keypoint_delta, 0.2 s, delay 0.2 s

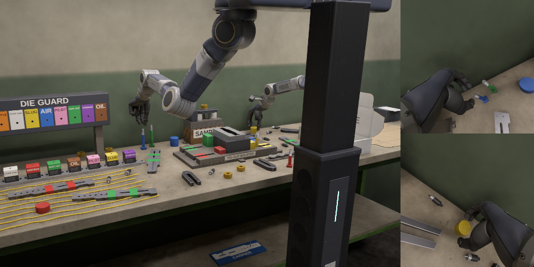R 288 483 1863, 0 100 0, -46 0 89, 52, tips 15 14 124, 24 81 125, 6 80 125, -10 40 66, -22 39 60. L -251 389 1574, 0 100 0, 56 0 -83, 26, tips 14 -27 124, 24 -67 125, 6 -67 125, -10 -41 65, -22 -39 59. Base. Camera 518, 0 27 96, 100 -1 0

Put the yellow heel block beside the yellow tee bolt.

R500509499502500497498500505t500500500i500500500m500500500r500500500l500500499 L500500500503500496498500503t500500500i499499500m500499500r500500500l500500500 B500500500
